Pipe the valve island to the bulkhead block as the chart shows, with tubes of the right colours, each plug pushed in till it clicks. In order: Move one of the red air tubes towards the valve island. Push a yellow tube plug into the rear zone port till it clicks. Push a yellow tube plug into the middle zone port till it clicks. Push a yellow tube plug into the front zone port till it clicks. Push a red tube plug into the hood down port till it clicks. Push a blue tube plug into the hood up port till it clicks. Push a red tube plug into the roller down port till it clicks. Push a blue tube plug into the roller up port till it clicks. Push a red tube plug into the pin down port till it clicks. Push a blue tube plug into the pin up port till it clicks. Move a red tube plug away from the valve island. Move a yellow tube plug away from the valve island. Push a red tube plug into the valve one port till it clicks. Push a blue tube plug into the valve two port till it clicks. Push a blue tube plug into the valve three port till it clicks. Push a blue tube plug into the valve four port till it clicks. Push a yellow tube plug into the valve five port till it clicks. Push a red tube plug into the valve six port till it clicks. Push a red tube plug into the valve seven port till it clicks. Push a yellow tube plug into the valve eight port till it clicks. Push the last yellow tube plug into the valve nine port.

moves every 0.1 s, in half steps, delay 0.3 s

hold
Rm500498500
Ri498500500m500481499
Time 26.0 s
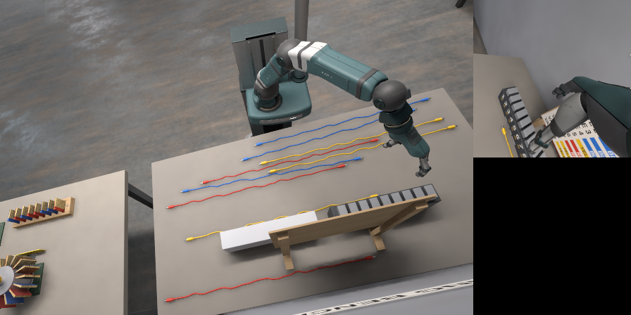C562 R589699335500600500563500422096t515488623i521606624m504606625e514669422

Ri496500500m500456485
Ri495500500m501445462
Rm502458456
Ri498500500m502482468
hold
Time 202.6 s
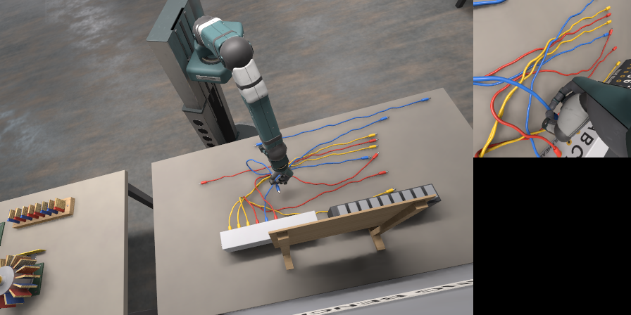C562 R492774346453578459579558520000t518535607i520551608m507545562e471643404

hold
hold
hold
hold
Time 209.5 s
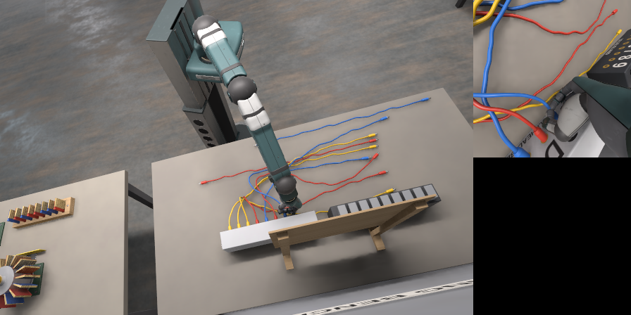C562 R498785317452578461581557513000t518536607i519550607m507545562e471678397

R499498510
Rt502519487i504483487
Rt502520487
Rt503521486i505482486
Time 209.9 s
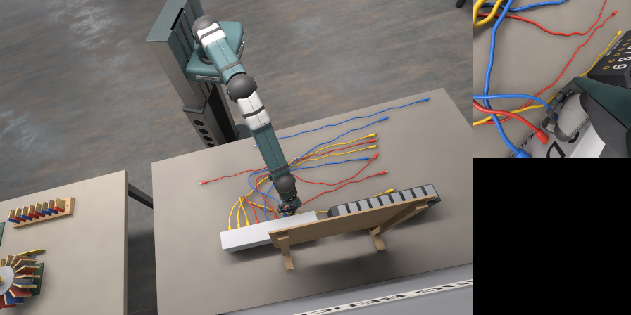C562 R497785318452578460582556513000t518536607i519551608m507545562e471674397

Ri504482486
Rt502516490i503488491m500500502
Rt500505496i500501497m500498507
Rt500497499i499510500m500497508
Rt500495500i499511500m500499508
Rt501495500i499510501
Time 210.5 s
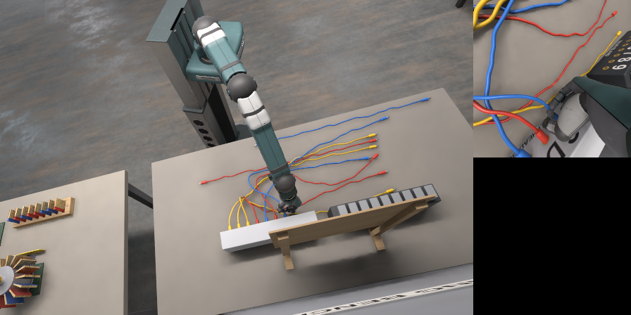C562 R497785318452578460582556513000t518536607i519551608m507545563e471674397

Rt500496499i499504500m500501503
Rt500499500i499500500m500500502
R500498500t500501500i500498500
R503490505
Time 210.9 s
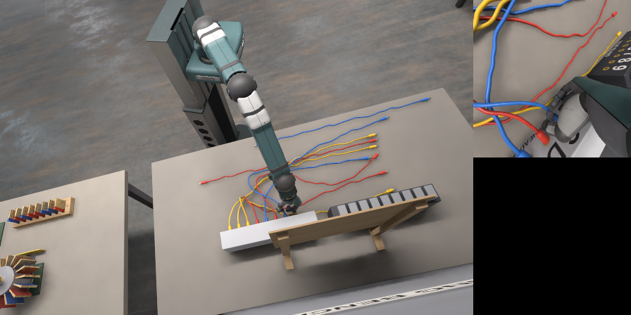C562 R497785319452578460582556513005t518532607i518562608m507543572e471673397

R505478513
R494464522499506498500
R477454529497514495500
R454458532495522491500
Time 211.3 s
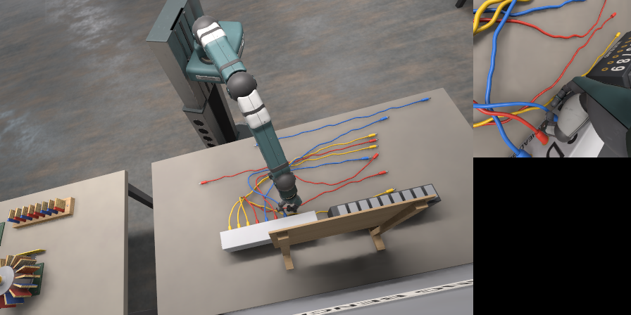C562 R498784319452578460582556513005t518532606i518562608m507543574e472672397

R436468533494530489500
R426478531494534489500
R421488527494534489500
R419496526494534489500
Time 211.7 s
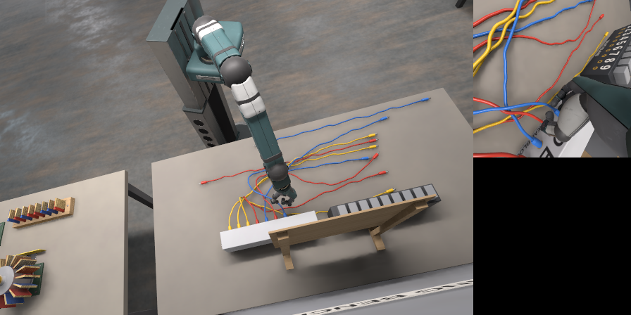C562 R491775326451579463585553501005t518532606i518562608m507543574e470657398

R417500527494534489500
R417502527494534489500
R415502528494534489500
R417504527495532491500
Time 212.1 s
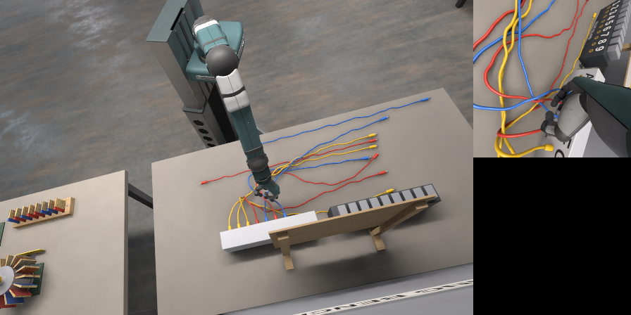C562 R474773332450582472586545476005t518532606i518562608m507543574e462645399

R416504526492532490500
R416506526492534490500
R417506527492534490500
R419506526492534490500
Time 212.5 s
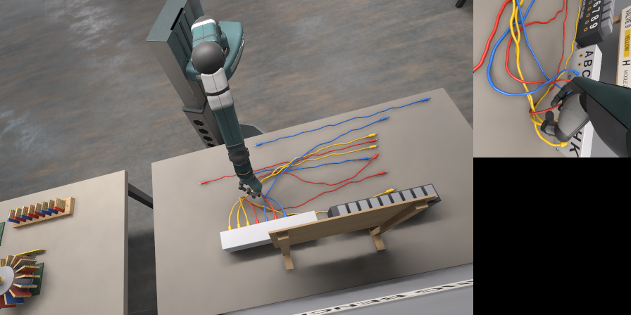C562 R457774339450584481580537453005t518532606i518562608m507543574e452639399

R419506526492534490500
R419508526492534490500
R420508528493532492500
R420508528493532492500
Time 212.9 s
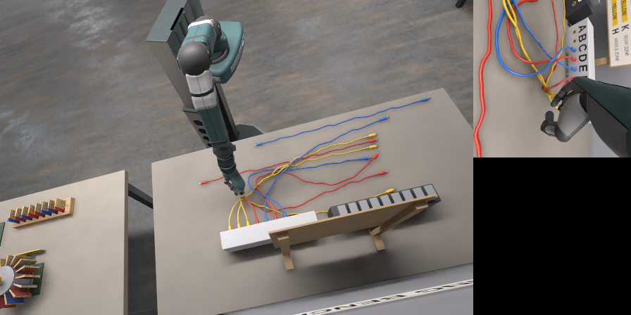C562 R440775345453587488568528432005t518532606i518562608m507543574e443637399

R421508527491534491500
R421508527491534491500
R421508527491534491500
R421508527491534491500
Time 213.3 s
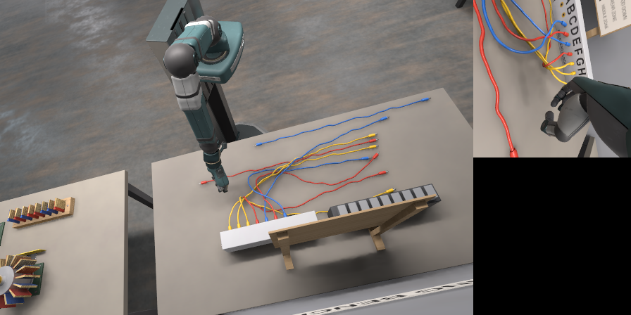C562 R424777351457590495551519416005t518532606i518562608m507543574e432637399

R423508526489532492500
R423508526489532492500
R424508528492532493500
R433508523492528493500
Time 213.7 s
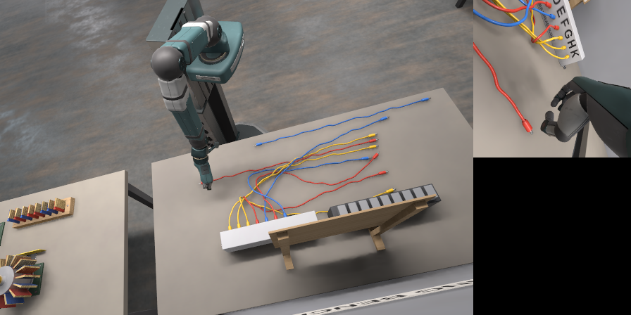C562 R408779357462593499528510405005t518532606i518562608m507543574e421639399

R446506518493522495500
R462504514495516498500
R474502510497510499500
hold
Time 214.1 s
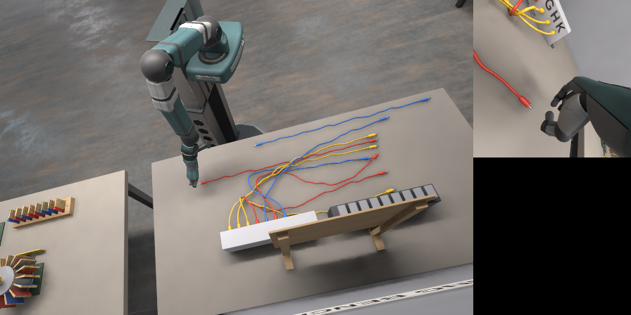C562 R394781362467595500507502400005t518532606i518562608m507543574e411641401

hold
R498500501
hold
B500500501
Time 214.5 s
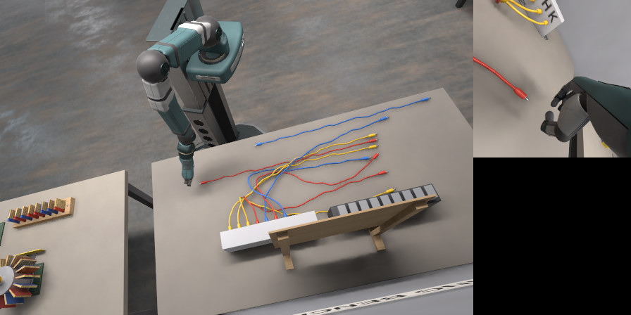C562 R390781363468595500501500400005t518532606i518562608m507543574e407642402

B496500511
B490500529
R500500500 B484499546
B481499554
B481499551
B485499540
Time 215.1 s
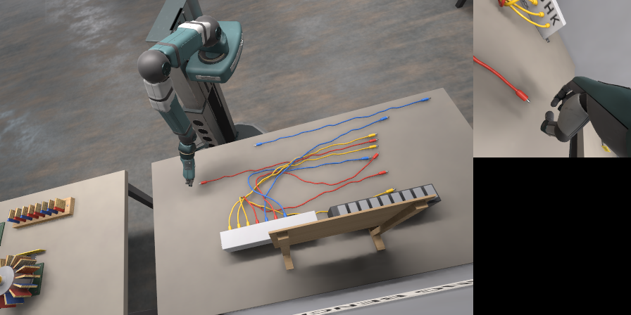C562 R393781363468595499505501400005t518532606i518562608m507543574e408642402

B492500522
hold
R503500501
R500500500
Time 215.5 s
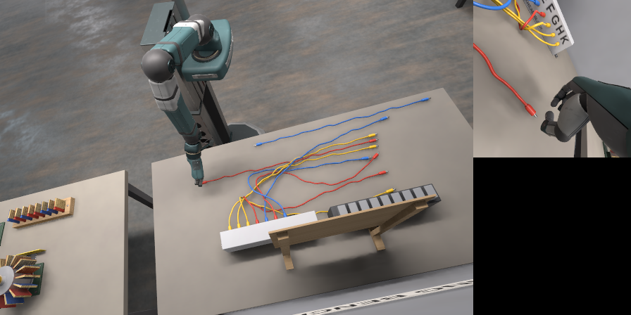C562 R402781361469595494519500402005t518532606i518562608m507543574e412642402

hold
hold
hold
R513516502501500497500
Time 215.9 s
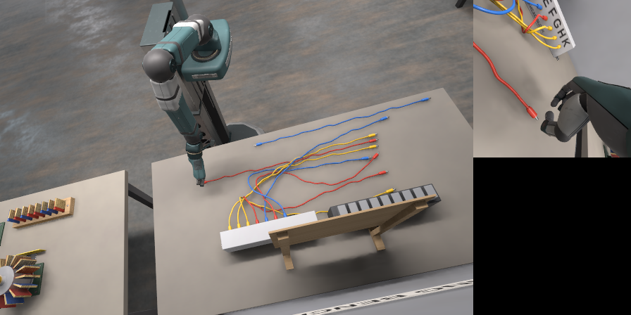C562 R403781361469595494520501402005t518532606i518562608m507543574e412642402

R523534505
R526544506500500496500
R523546505500500496500
R515540503501500497500
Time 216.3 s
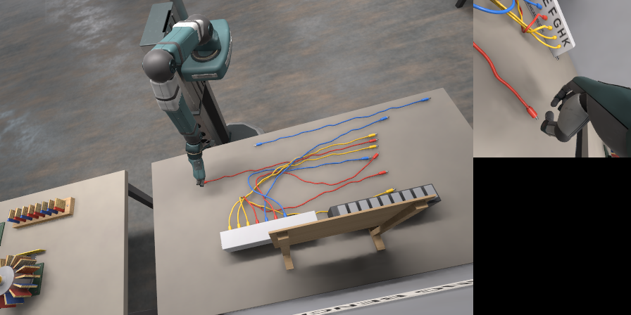C562 R404782361469595494520501402005t518532606i518562608m507543574e412643402

R508534502
R503526501
R500520500
R500514500
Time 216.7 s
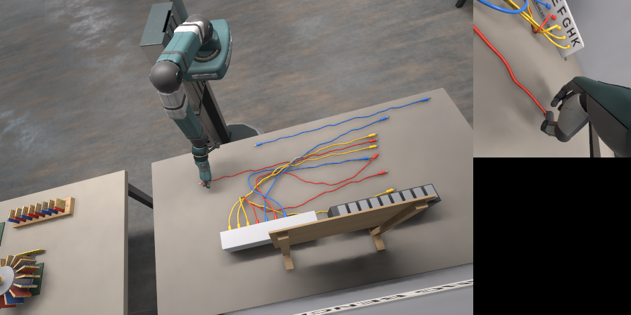C562 R408792362472596495520500402005t518532606i518562608m507543574e414652398

R500510500
hold
R501506502i500501501
Rt500504500i500496501
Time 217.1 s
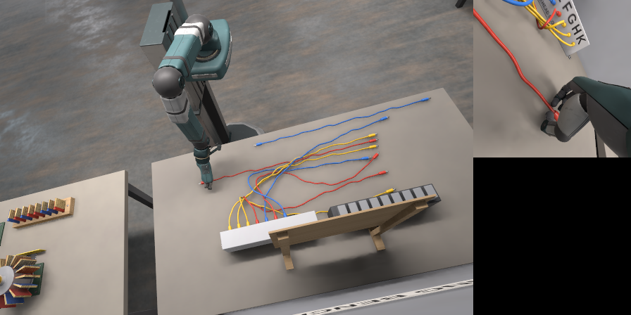C562 R408796362472596495520500402005t518532606i518561608m507543574e414656397

hold
Rt500504500
Ri500496501
Rt500502500i500496501
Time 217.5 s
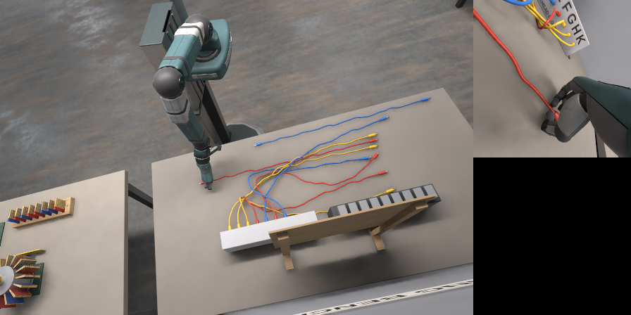C562 R408796362472596494520500402002t518534606i518560607m507543574e414657397

Rt500497500i500496501
Ri500496500
Ri501495500
hold
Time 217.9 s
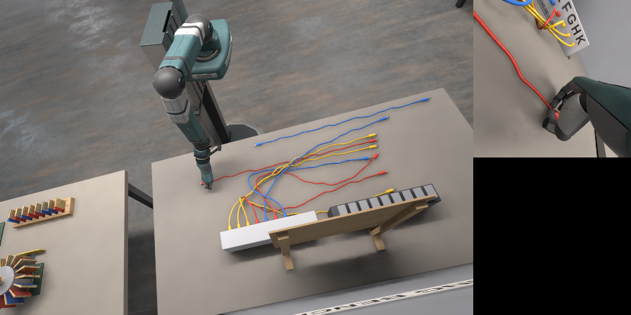C562 R409796362472596494520500402000t518537606i519556607m507543574e415657397

Ri500496500
Ri500496500
hold
Rt500502499i500499500
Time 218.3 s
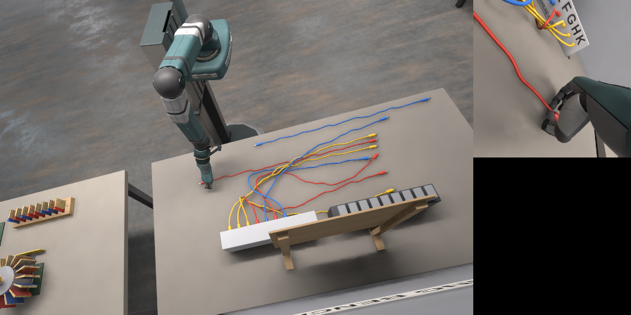C562 R409796362472596494520500402000t518533606i519553607m507543574e415657397

Rt501506498i501496498m500500498
Rt501509496i502494496m500500497
Rt501509496i502492496m500500497
Rm500500497
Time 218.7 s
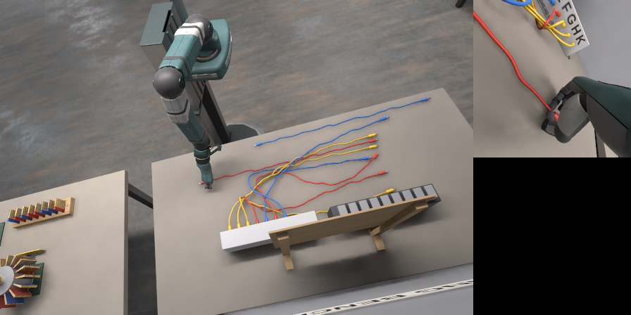C562 R409796362472596494520500402000t518534606i519552607m507543574e415657397

Rm500500497
Rt500509496m500500497
Rm500500497
Rm500500497
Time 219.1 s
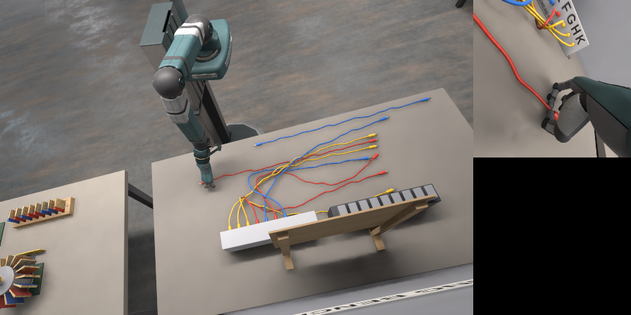C562 R409796362472596494520500402000t519535606i524550606m507543570e415657397

Rm500500497
Rt500514493i497491495
Rt501518490i498488492m500501498
R496504502
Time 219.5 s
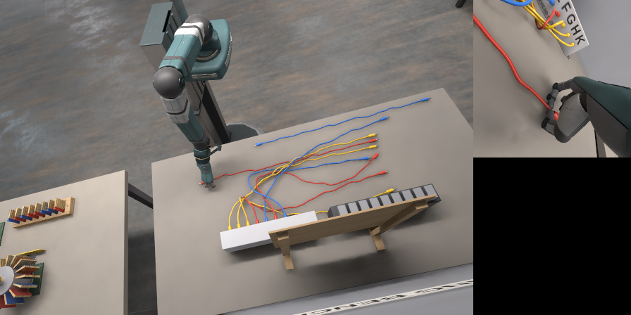C562 R409796362473596494520500402000t519535606i524550606m507543566e415657397

R496496500i502486490m500501498
R496486500501498502500t502518490i503485490m500501499
R499472498502496504500t502516491i503486491
R503458496506492506500t501512494i502489494m500501499
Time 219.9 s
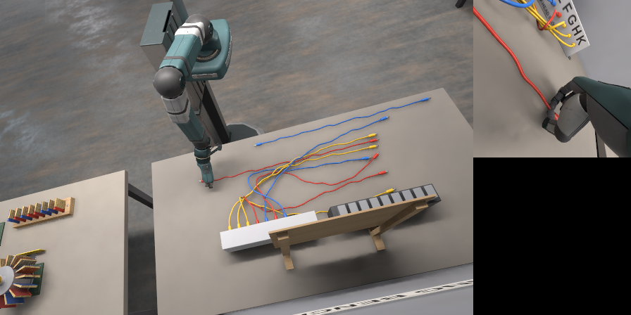C562 R409796362472596494520500402000t518536606i520551607m507544564e415657397

R504448495508486510500t501509496i502492496
R507446492509480513500
R508456489513474516500t501510495
R508470486516470516500
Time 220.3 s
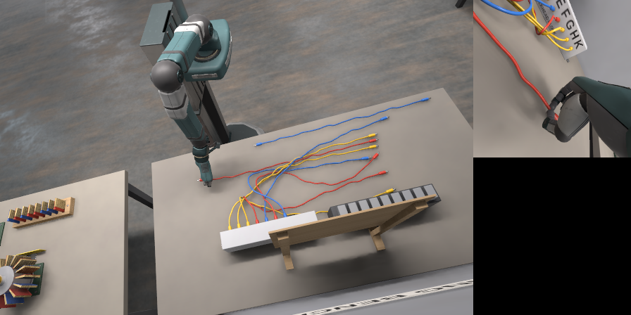C562 R409789362470595496525504403000t518536607i519551608m507545562e415651399

R510484485514470517500
R510494485513470516500
R510498485513470516500
R511502487513470516500
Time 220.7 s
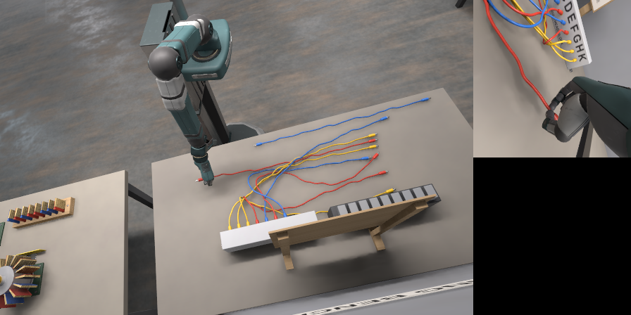C562 R410781359460591497542516411000t518535607i519551608m507546562e418641402

R509504488512470514500
R509504491511472512500
R508502493510476510500
R505500497509480509500
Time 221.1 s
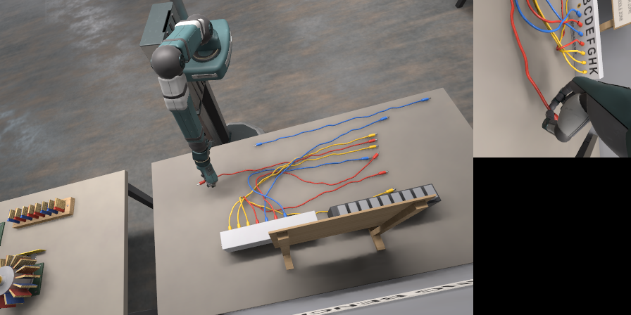C562 R412781356450587495559530425000t518535607i519551608m507546562e420640402

R504500498506486506500
R502500499504492503500
hold
hold
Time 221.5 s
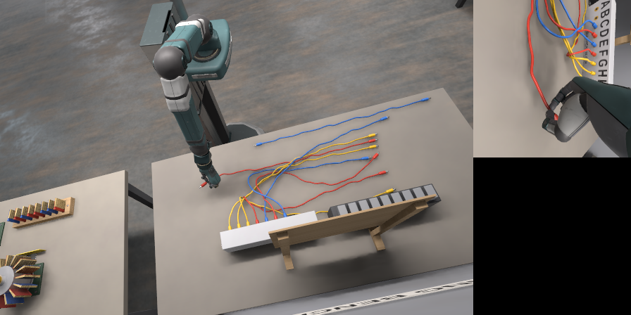C562 R413781355445583492568539438000t518535607i519551608m507546562e422641402

hold
B506500502
B518500505
B531500507
R506500499 B542500509
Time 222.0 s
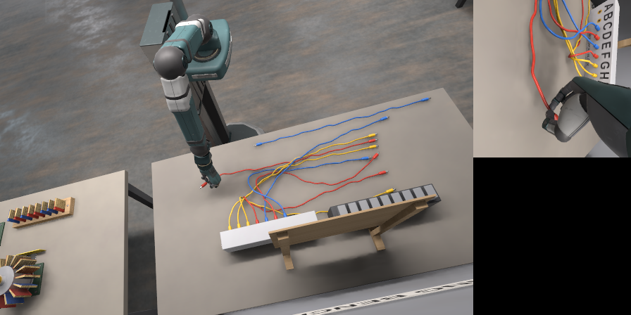C562 R413781355444583492569541440000t518535607i519551608m507546562e422641402

B551500512
B558501514
B563501516
B565501516
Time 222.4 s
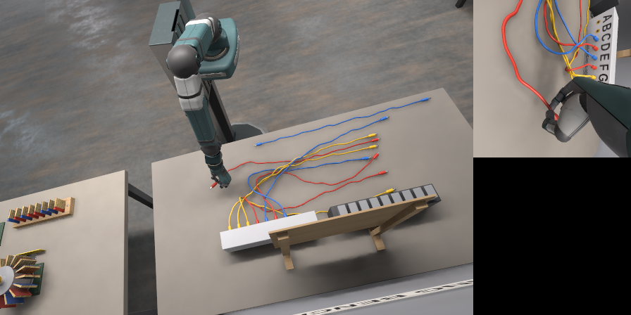C562 R428781354445583491570541442000t518535607i519551608m507546562e436641401

B563501516
B560501516
B553501514
B544500512
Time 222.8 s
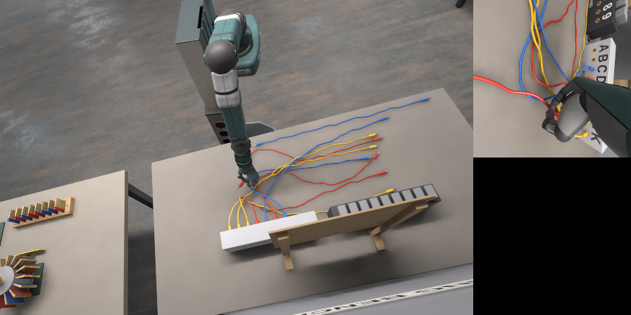C562 R460781353445583488573541445000t518535607i519551608m507546562e466641401

B534500508
B522500506
hold
hold
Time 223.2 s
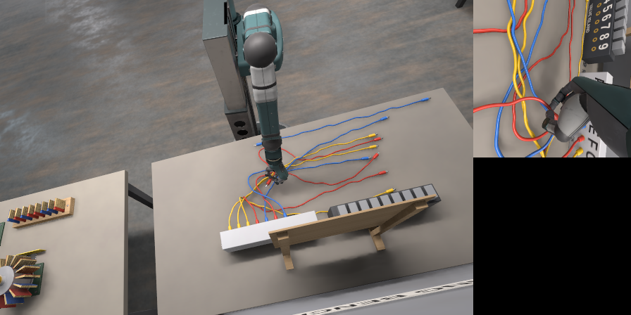C562 R489781354445583486575541448000t518535607i519551608m507546562e492641402

hold
hold
hold
hold
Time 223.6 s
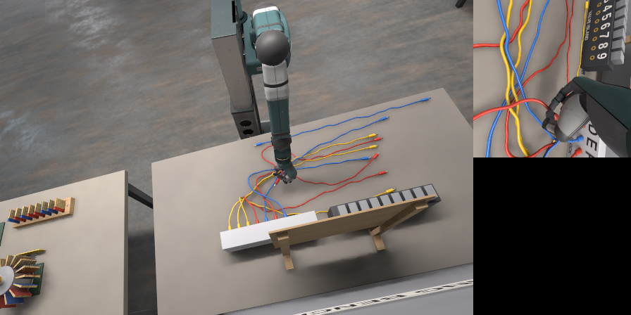C562 R495781354446583485576541449000t518535607i519551608m507546562e498641402

hold
hold
hold
R502500499501496502500
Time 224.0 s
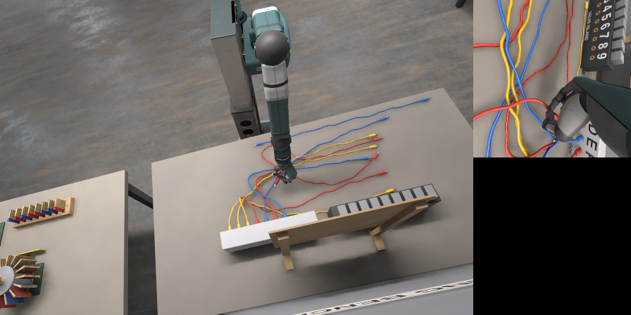C562 R495781354446583485576541449000t518535607i519551608m507546562e498641402

R504500495502492504500
R507500492505486504500
R508502489507482508500
R510502485508476510500
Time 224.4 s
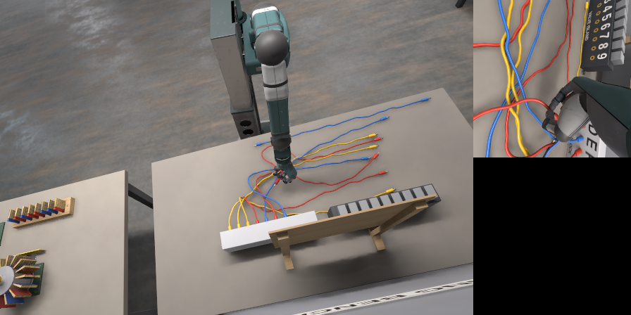C562 R495781354446583485576541450000t518535607i519551608m507546562e499641402

R513502482510472510500t501512493i502490493m500499501
R513502482511470512500t501514492i502488492
R513502482510468510500t502516491i503487491
R514502479510468510500t502517490i503485490
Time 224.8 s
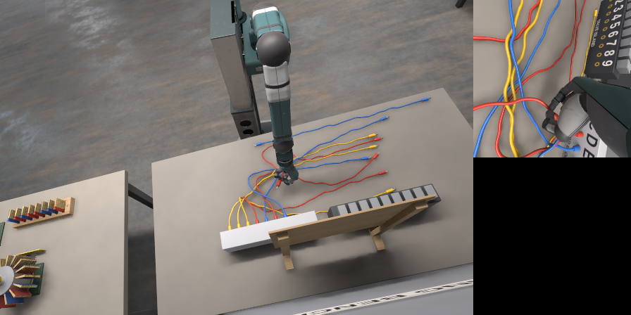C562 R497781352443580481580547462000t518535607i519551608m507546562e500642401

R515502478510468510500t502519488i503484488
R515504478509468509500
R514504476509468509500
R514506472509468509500t502519488i504483487
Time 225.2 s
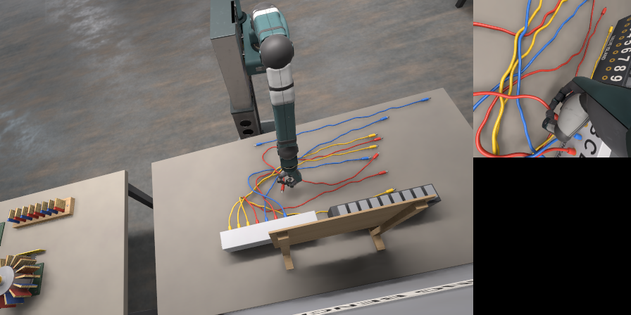C562 R499782347442577474582556486000t518536607i519551608m507545563e502645401

R514508467509470509500
R514512458507478505500
R513512449
R512510450
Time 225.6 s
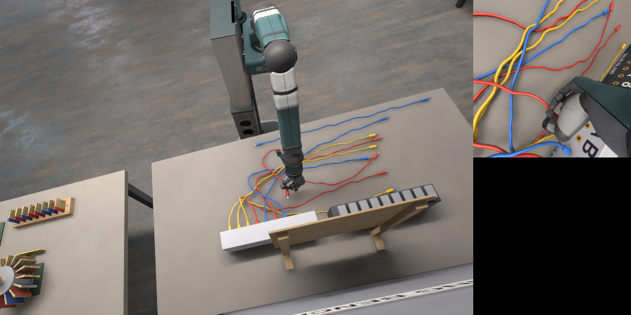C562 R502782341445576465578562510000t518536607i519551608m507545563e504649399

R509506458500500500500
R507504471
R503502480
R501500490
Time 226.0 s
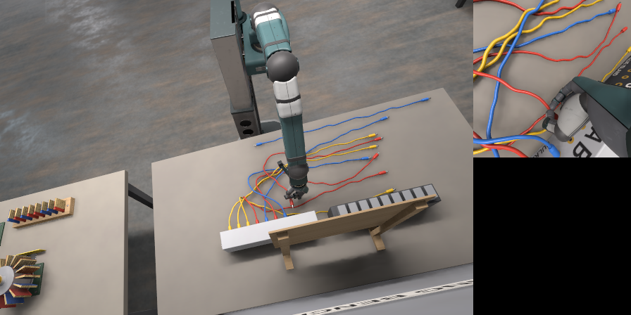C562 R505785331446576463575563519000t518536607i519551608m507545563e505658397

Rt501516491i503486491m500501499
Rt501512494i502490494
Rt501510495i502491495
Ri502491494
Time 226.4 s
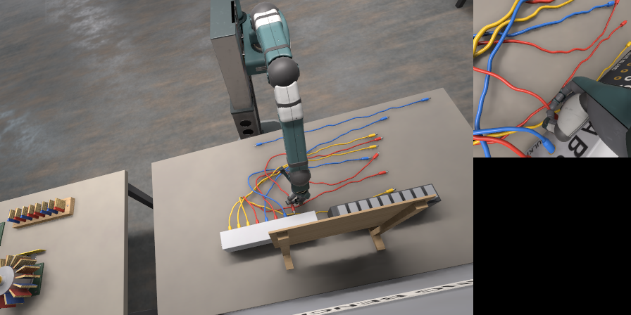C562 R506785326446576463575563520000t518536607i519551608m507545563e506662396

R499500498500498500500
R500500496503498501500
R502498495507498501500
R501498493510498501500
